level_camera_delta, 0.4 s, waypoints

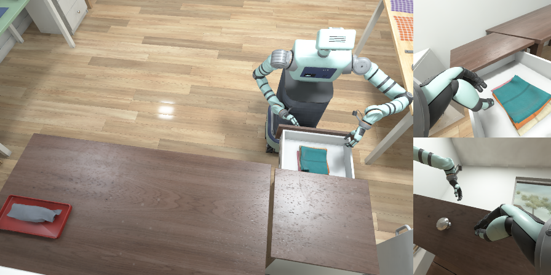R 529 1576 1042, 57 37 -73, -9 -85 -51, 0, tips 12 37 103, 19 44 106, 4 41 105. L 731 1417 828, -46 89 8, 17 0 98, 26, tips 13 -20 104, 18 -59 105, 3 -59 105. Base. Camera 2284, -4 85 52, 100 4 0

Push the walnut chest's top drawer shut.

R521507488494504503500t500501500i500499499m499500500 Lt500500500i500500500m500500500 B500500500
